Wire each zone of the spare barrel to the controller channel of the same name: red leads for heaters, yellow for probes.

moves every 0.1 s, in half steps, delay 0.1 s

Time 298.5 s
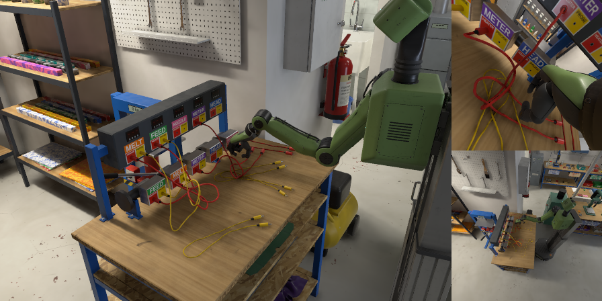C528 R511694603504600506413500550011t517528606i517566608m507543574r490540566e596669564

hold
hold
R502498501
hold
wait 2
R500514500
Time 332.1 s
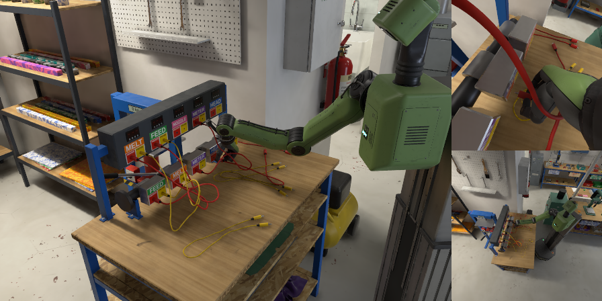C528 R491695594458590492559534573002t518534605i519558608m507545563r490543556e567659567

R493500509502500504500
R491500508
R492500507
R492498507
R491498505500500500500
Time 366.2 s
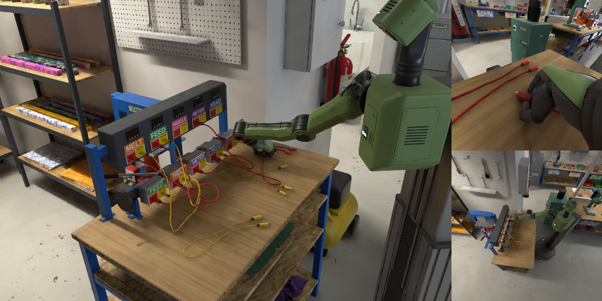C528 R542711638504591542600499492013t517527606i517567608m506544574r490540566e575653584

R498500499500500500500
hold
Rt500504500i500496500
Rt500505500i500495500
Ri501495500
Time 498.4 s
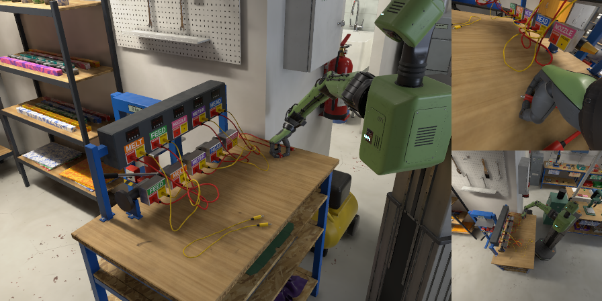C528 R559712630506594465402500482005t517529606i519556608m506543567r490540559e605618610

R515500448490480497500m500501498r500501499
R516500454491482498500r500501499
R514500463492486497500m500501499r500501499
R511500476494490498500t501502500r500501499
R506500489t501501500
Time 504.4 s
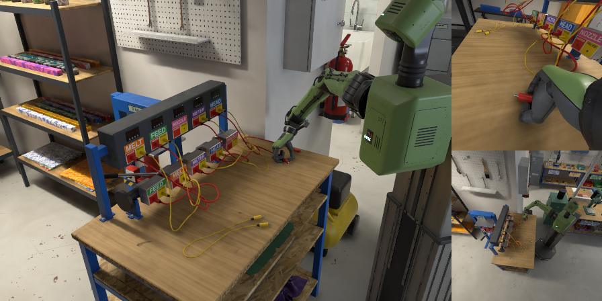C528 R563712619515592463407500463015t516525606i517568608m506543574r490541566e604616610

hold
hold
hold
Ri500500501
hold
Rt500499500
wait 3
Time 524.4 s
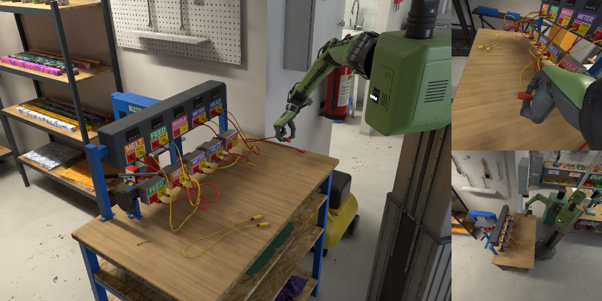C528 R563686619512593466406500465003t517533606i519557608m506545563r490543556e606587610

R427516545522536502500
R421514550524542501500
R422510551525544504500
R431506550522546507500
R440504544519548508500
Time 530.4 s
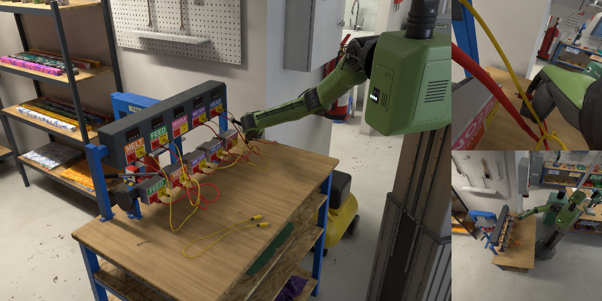C528 R525692639481592534558483580002t518534606i518557608m506545563r490543556e586626586

hold
hold
hold
hold
hold
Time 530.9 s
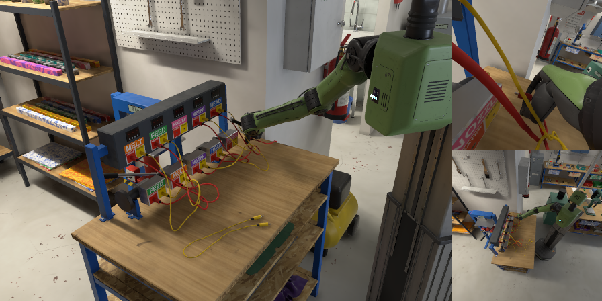C528 R525692639481592534558483580002t518534606i518557608m506545563r490543556e586626586

hold
hold
hold
hold
hold
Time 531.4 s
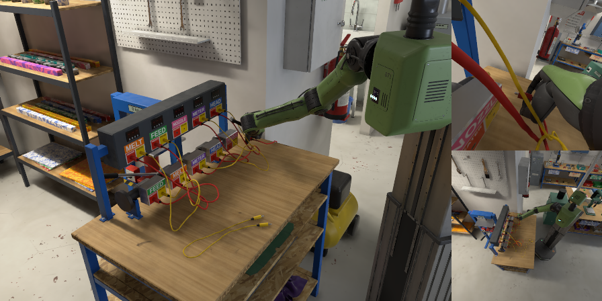C528 R525692639481592534558483580002t518534606i518557608m506545563r490543556e586626586

hold
R502500507501484498500
R505502516504468495500
R507502521503458492500
R506504522503454492500
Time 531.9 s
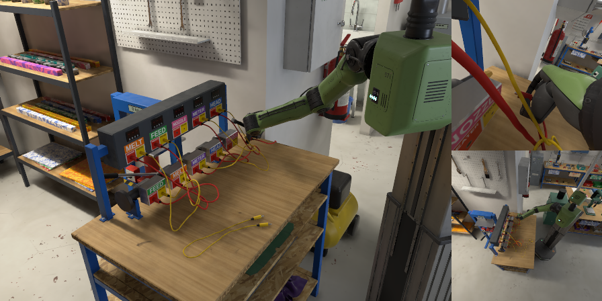C528 R525693640478592532549481585002t518534606i518557608m506545563r490543556e590624588

R501506518502452491500
R498506516502450491500
R497504510500450490500
R501504508500452490500
R501502506500452490500
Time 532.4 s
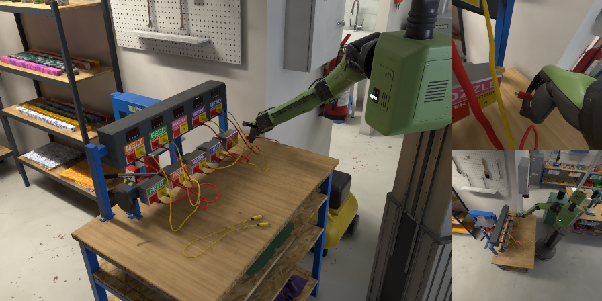C528 R525694644474593524510478597002t518534606i518557608m506545563r490543556e599617596

R502500504500452490500
R502498501501450488500
R503498500500452487500
R506496499500452487500
R507494498500452487500
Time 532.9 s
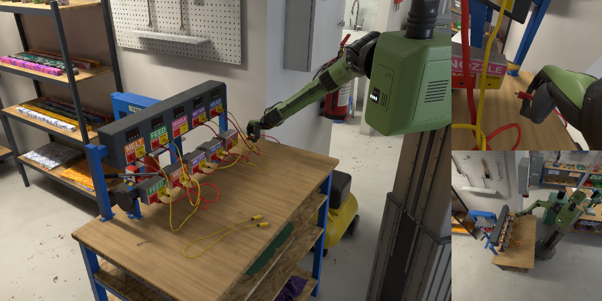C528 R526694645476596512461479589002t518534606i518557608m506545563r490543556e604608602

R507490498499452489500
R508490496499452489500t501520488
R509488495499452489500
R513488493499452489500
R518488486497450488500
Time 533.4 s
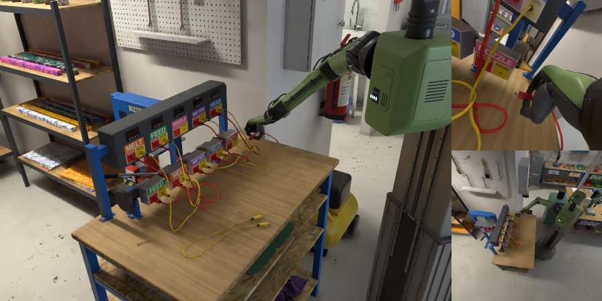C528 R528692644483599503424485564002t518534606i518557608m506545563r490543556e604598607

R524490483496450489500
R531492476493452489500
R539494470490452490500
R547494463487452490500
R553494458483454492500
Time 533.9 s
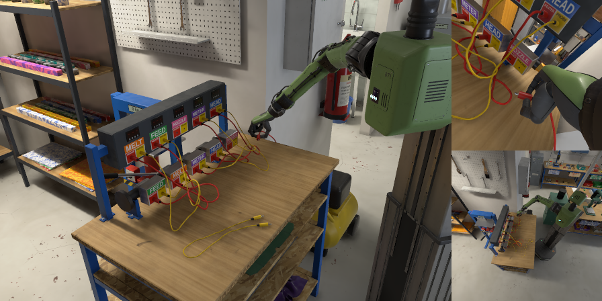C528 R535690639494600493403496524002t517534606i518557608m506545563r490543556e602591609

R563494452481456492500
R571492449478456493500
R573488445474462495500
R572484440467470497500
R558478436459486494500
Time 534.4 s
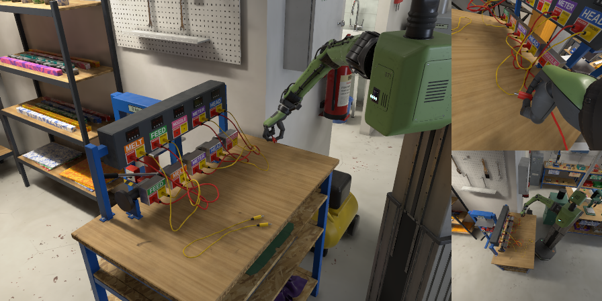C528 R552689626507597475401503485002t517534606i518557608m506545563r490543556e604588610

R542474434455502490500
R526468434451508487500
R518462435451506485500
R510454435451502485500
R505448432451498485500
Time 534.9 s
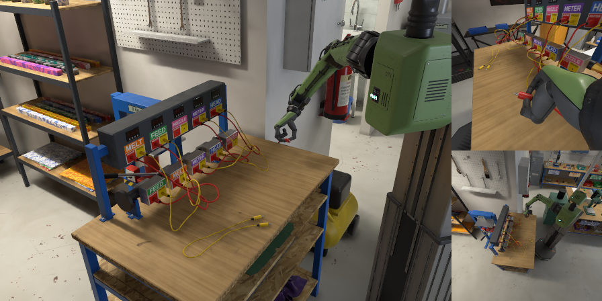C528 R563681608515578439402504481002t517534606i518557608m506545563r490543556e607588610

R494438429453492486500
R486430423454484487500
R483426421457480487500
R483426421458478485500
R488426425458480482500
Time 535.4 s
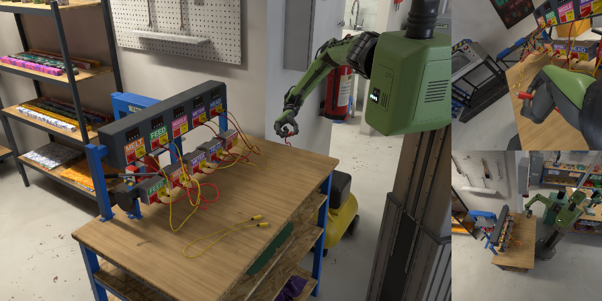C528 R562664588531544415405507469002t517534606i518557608m506545563r490543556e603586610

R493428428458482480500
R492428433459484478500
R488426437460484476500
R480420441463482476500
R475418445464478477500
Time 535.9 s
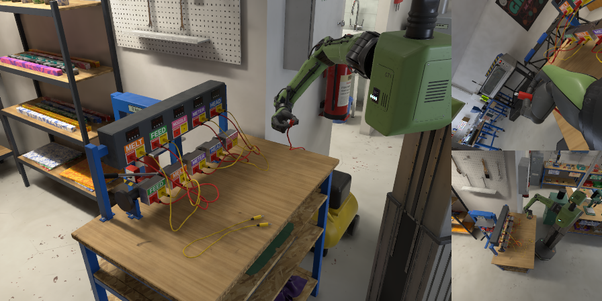C528 R561645571548507413413509452002t517534606i518557608m506545563r490543556e599585610

R474424452470480484500
R478440463477484490500
R486464479488490496500
hold
hold
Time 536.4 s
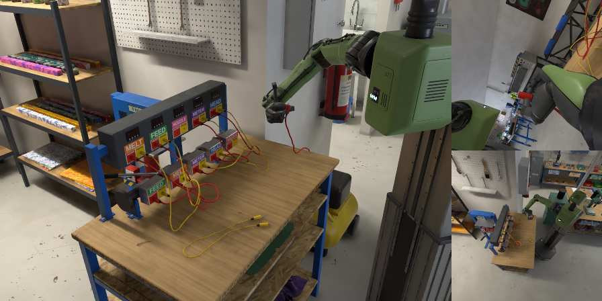C528 R555625559561477424424507436002t517534606i518557608m506545563r490543556e595587609

hold
hold
hold
hold
hold
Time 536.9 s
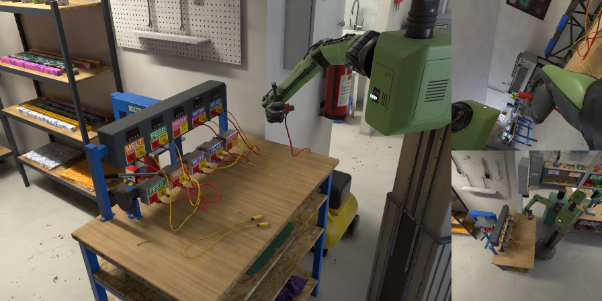C528 R555625559562477425424507436002t517534606i518557608m506545563r490543556e596587609

hold
hold
hold
hold
hold
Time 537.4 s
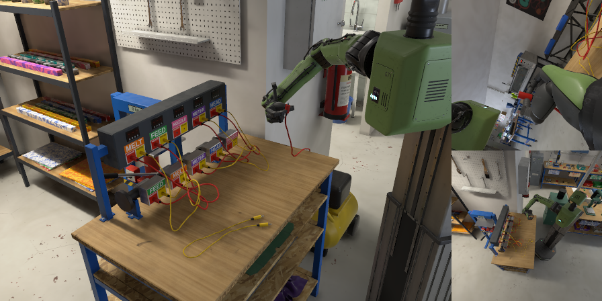C528 R555625559562477425424507436002t517534606i518557608m506545563r490543556e596587609

hold
hold
hold
hold
hold
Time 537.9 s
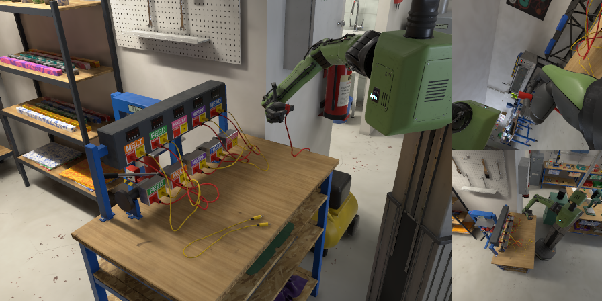C528 R555625559562477425424507436002t517534606i518557608m506545563r490543556e596587609

hold
hold
hold
hold
hold
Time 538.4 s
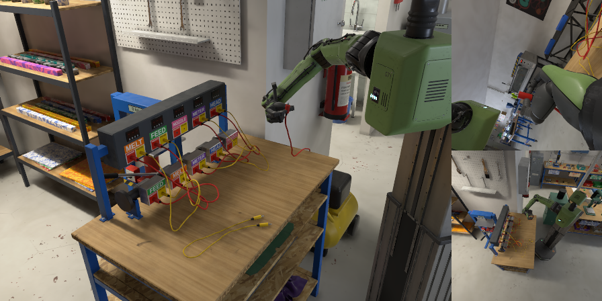C528 R555625559562477425424507436002t517534606i518557608m506545563r490543556e596587609

hold
R493484489496496499500
R485468480490492500500
R478456473488488503500
R476450469488488506500
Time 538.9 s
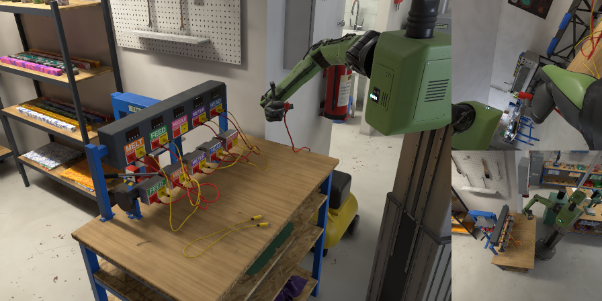C528 R554622558563475426425505434002t517534606i518557608m506545563r490543556e595587609

R476444469488488509500
R478442470490490510500
R478442473492490514500
R480440474492490517500
R480440474492492517500
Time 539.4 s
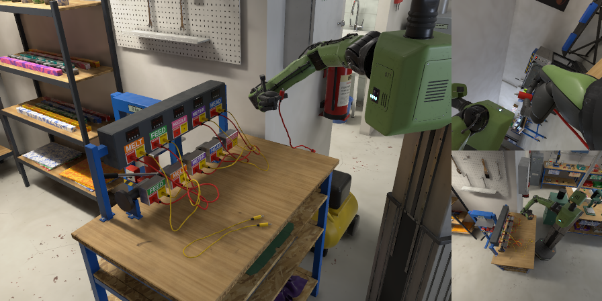C528 R549608551572473436433493426002t517534606i518557608m506545563r490543556e591589608

R481440475492492519500
R482438478493494522500
R482436481493496522500
R482436481493498525500
R482436484493500525500
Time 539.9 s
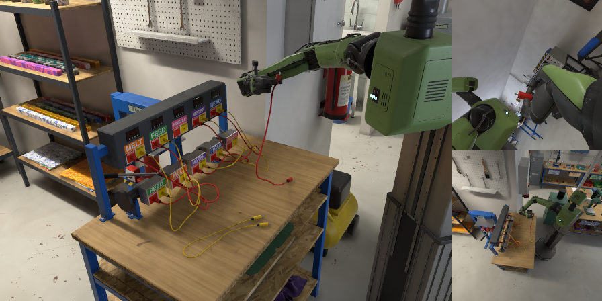C528 R544591545582485444442475422002t517534606i518557608m506545563r490543556e586589607

R480436484495502526500
R480438484493506525500
R478438483493508525500
R478438483494510523500
R480438484494512521500
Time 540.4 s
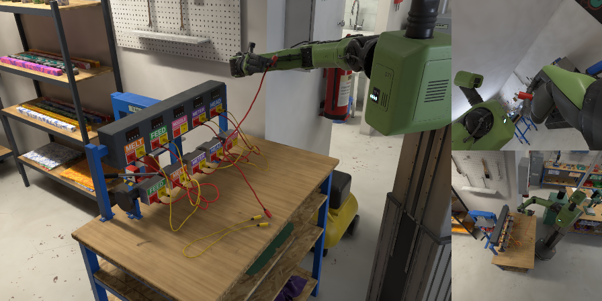C528 R539575541582502442448457426002t517534606i518557608m506545563r490543556e580588606

R480438487494512521500
R480436490492514519500
R480436490494514518500
R482438491492516517500
R482438491490516515500
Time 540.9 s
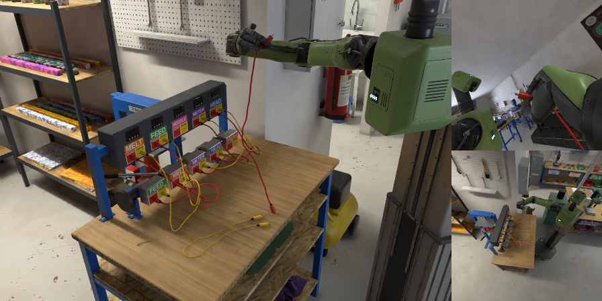C528 R533558537573513433450444434002t517534606i518557608m506545563r490543556e576585605

R483436492489516514500
R485438493490516513500
R488446496491514511500
R490458497493512509500
R494476498
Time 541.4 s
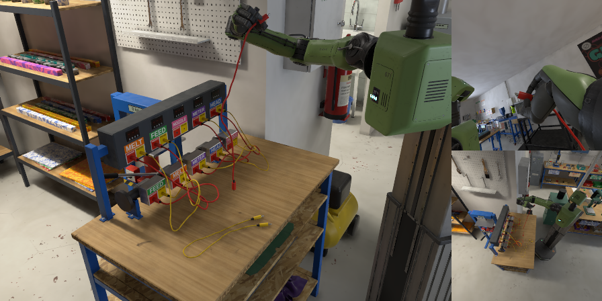C528 R529544535562517423449433445002t517534606i518557608m506545563r490543556e573583604

hold
R498498499
hold
hold
R500500500500500500500
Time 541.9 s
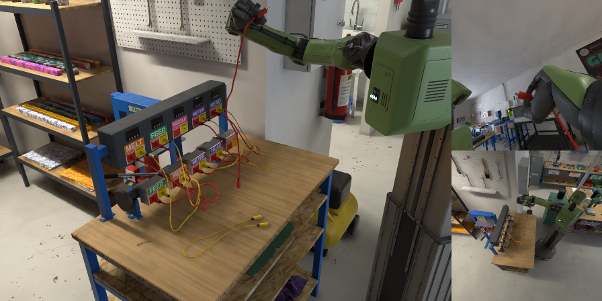C528 R528539535558516420449430449002t517534606i518557608m506545563r490543556e572583604

hold
hold
hold
hold
hold
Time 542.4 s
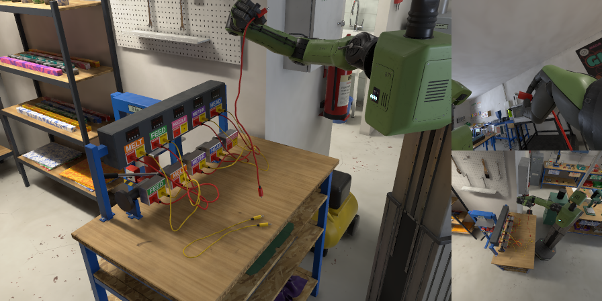C528 R528539535558516420449430449002t517534606i518557608m506545563r490543556e572583604

hold
hold
hold
hold
hold
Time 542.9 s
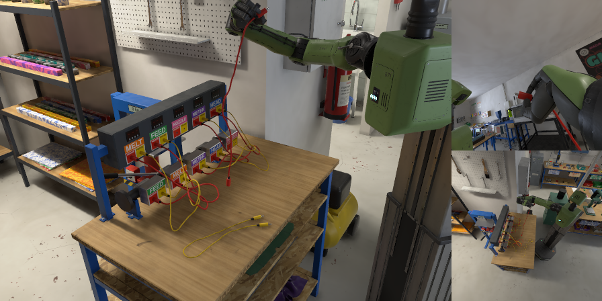C528 R528539535558516420449430449002t517534606i518557608m506545563r490543556e572583604

hold
hold
hold
hold
hold
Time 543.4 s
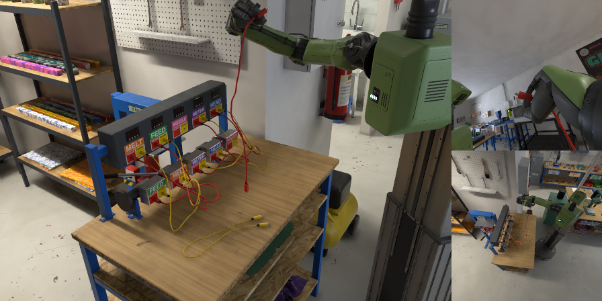C528 R528539535558516420449430449002t517534606i518557608m506545563r490543556e572583604

hold
hold
hold
hold
hold
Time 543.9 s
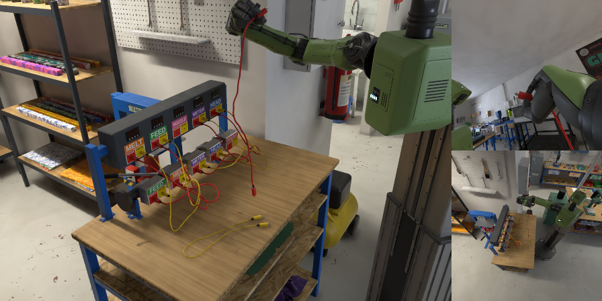C528 R528539535558516420449430449002t517534606i518557608m506545563r490543556e572583604

hold
hold
hold
hold
hold
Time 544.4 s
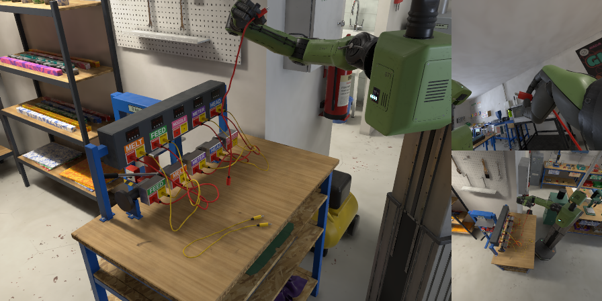C528 R528539535558516420449430449002t517534606i518557608m506545563r490543556e572583604

hold
hold
hold
hold
hold
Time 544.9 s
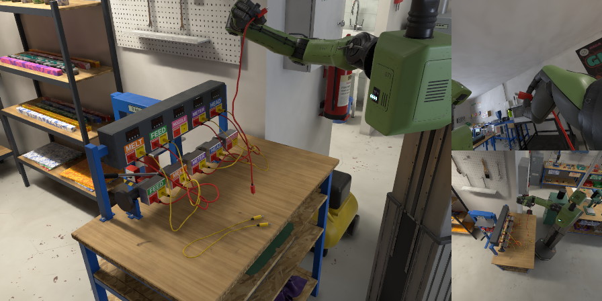C528 R528539535558516420449430449002t517534606i518557608m506545563r490543556e572583604

hold
hold
hold
hold
hold
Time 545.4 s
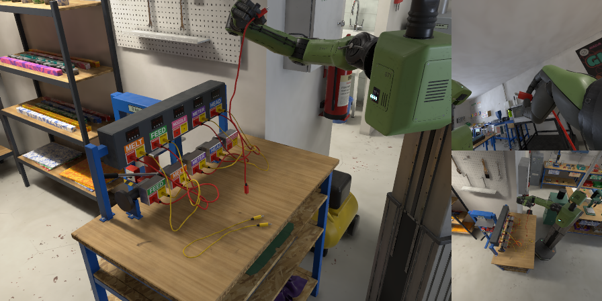C528 R528539535558516420449430449002t517534606i518557608m506545563r490543556e572583604

hold
hold
Rt503520487
hold
hold
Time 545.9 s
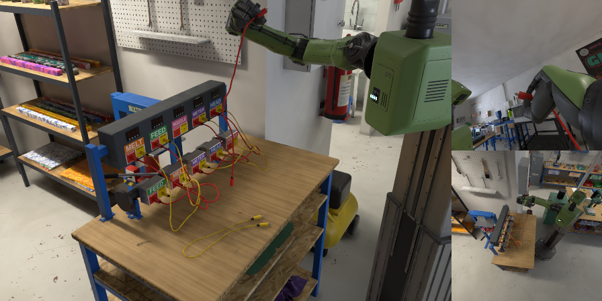C528 R528539535558516420449430449002t517534606i518557608m506545563r490543556e572583604

hold
hold
hold
hold
hold
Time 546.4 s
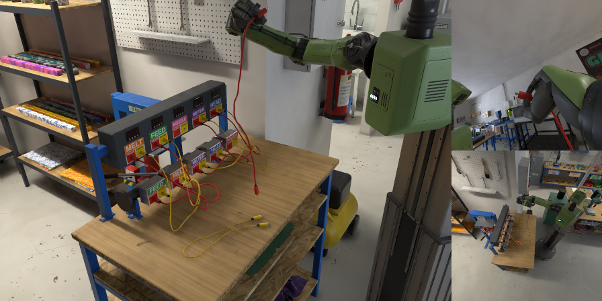C528 R528539535558516420449430449002t518534606i518557608m506545563r490543556e572583604

hold
hold
hold
hold
hold
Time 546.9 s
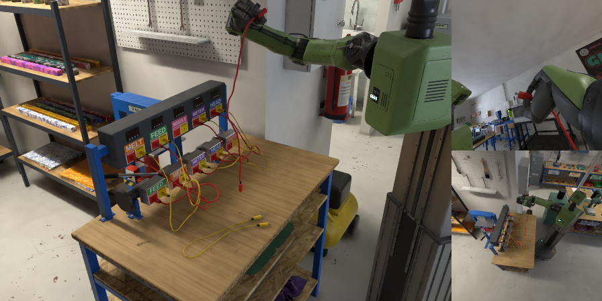C528 R528539535558516420449430449002t518534606i518557608m506545563r490543556e572583604

hold
hold
hold
hold
hold
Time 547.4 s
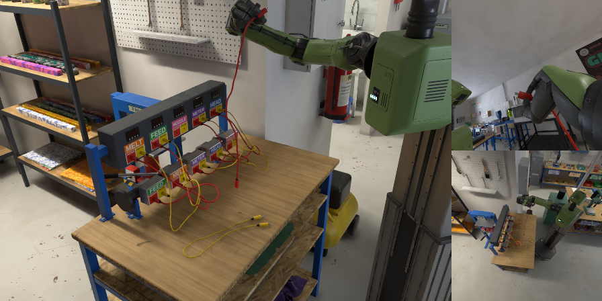C528 R528539535558516420449430449002t518534606i518557608m506545563r490543556e572583604

hold
hold
hold
hold
hold
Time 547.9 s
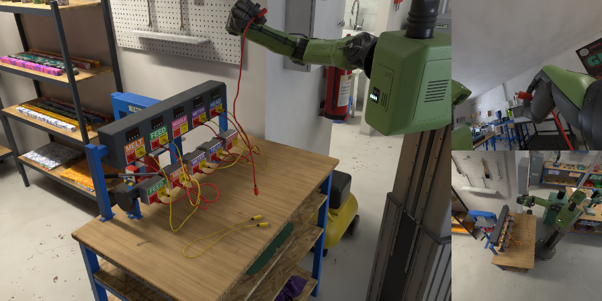C528 R528539535558516420449430449002t518534606i518557608m506545563r490543556e572583604

hold
hold
hold
hold
hold
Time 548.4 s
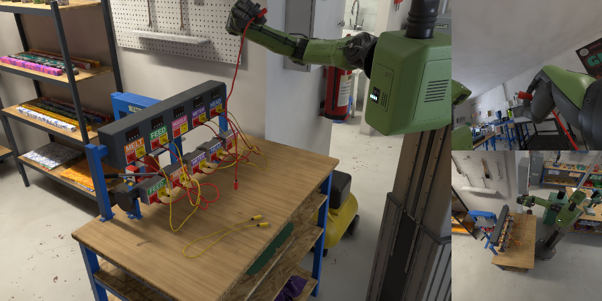C528 R528539535558516420449430449002t518534606i518557608m506545563r490543556e572583604

hold
hold
hold
hold
hold
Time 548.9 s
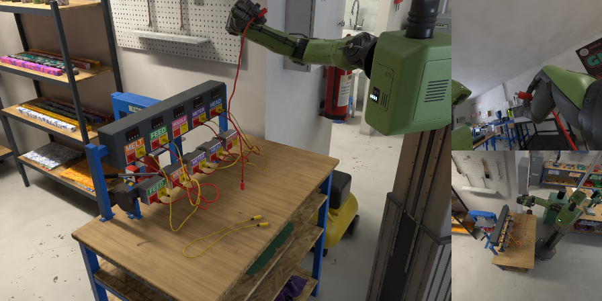C528 R528539535558516420449430449002t518534606i518557608m506545563r490543556e572583604

hold
hold
hold
hold
hold
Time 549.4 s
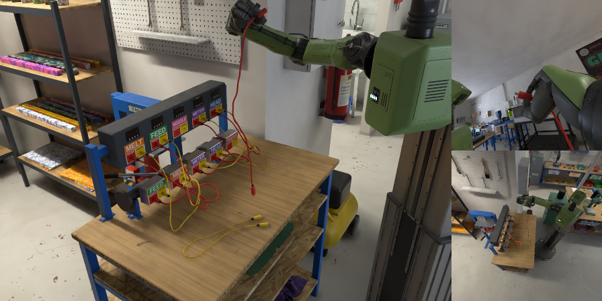C528 R528539535558516420449430449002t518534606i518557608m506545563r490543556e572583604

hold
hold
hold
hold
hold
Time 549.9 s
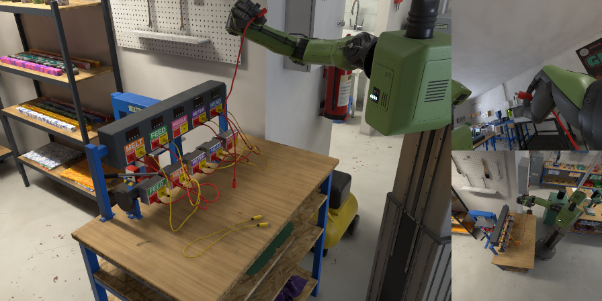C528 R528539535558516420449430449002t518534606i518557608m506545563r490543556e572583604

hold
hold
hold
hold
hold
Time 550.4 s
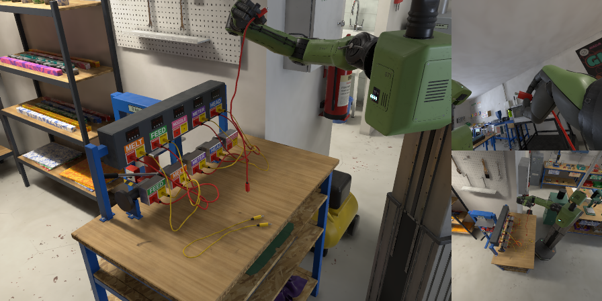C528 R528539535558516420449430449002t518534606i518557608m506545563r490543556e572583604

hold
hold
hold
hold
hold
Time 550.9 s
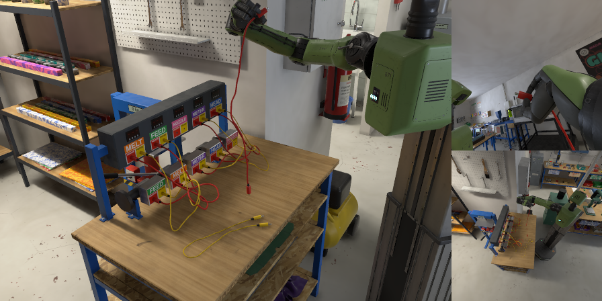C528 R528539535558516420449430449002t518534606i518557608m506545563r490543556e572583604

hold
hold
hold
hold
hold
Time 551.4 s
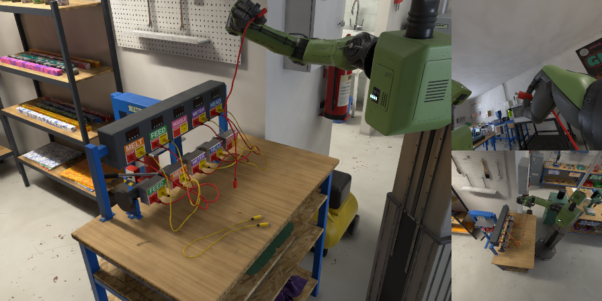C528 R528539535558516420449430449002t518534606i518557608m506545563r490543556e572583604

hold
hold
hold
hold
hold
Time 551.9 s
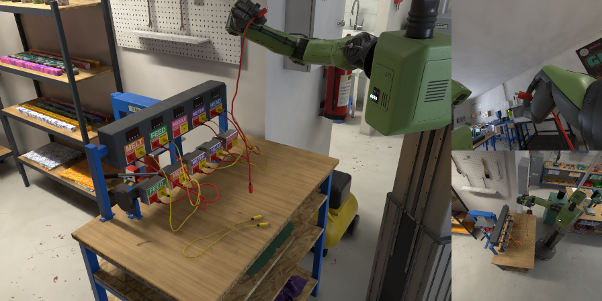C528 R528539535558516420449430449002t518534606i518557608m506545563r490543556e572583604

hold
R494530501503496492500
R492562504506494482500e512510501
R497582510508490476500e515522504
R505586519510486477500
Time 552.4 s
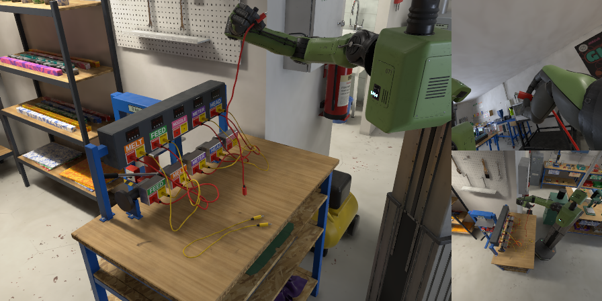C528 R527545535561514422446435446002t518534606i518557608m506545563r490543556e574583604

R514576534511482483500
R527570544510478487500
R534564547509474489500
R539564548507474488500
R537566547507476485500
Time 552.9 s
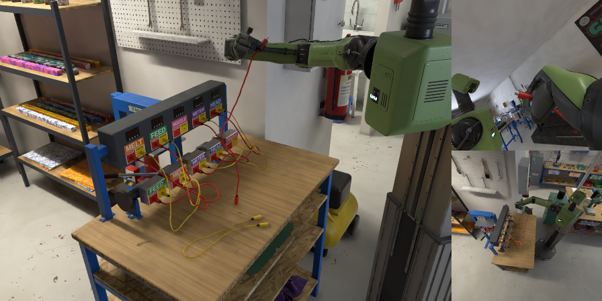C528 R531564544573510433446447434002t518534606i518557608m506545563r490543556e577587605

R532570543505480481500
R527578534507490472500
R522584524510498465500
R522588520511502460500
R528588519511504460500
